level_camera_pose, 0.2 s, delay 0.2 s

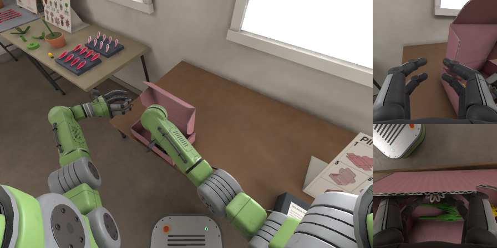R -96 692 347, 5 100 6, -79 0 61, 53, tips 18 -35 146, 18 34 146, -18 35 146, -18 -35 146. L -270 551 519, 80 21 56, 57 0 -82, 30, tips 19 23 146, 18 -23 146, -18 -23 146, -18 23 147. Base. Head 0 55. Camera 1471, 0 82 57, 100 0 0
R476673337505600506421500561053t500500500i500500500m500500500r500500500 L433638380580521556557500418030t500500500i500500500m500500500r500500500 B500500500 E500500

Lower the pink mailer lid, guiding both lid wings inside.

R476670337505600506421500561057t500499500i500502500m500502500r500498500
